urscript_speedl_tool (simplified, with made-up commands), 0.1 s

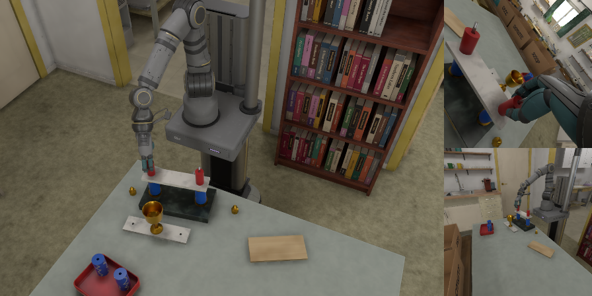R -228 980 851, 0 100 -1, 3 -1 -100, 19, tips 13 22 104, 19 54 106, 3 54 105. Base. Camera 1954, 0 73 69, 100 0 0

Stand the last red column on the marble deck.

speedl(in_tool([0.000, 0.000, 0.000, 0.00, 0.00, 0.00]), a=5)
rq_move(198)
set_thumb([-0.009, -0.041, 0.010])
set_index([0.005, 0.031, 0.010])
set_middle([0.000, 0.015, 0.005])
set_base([0.000, 0.000, 0.00])
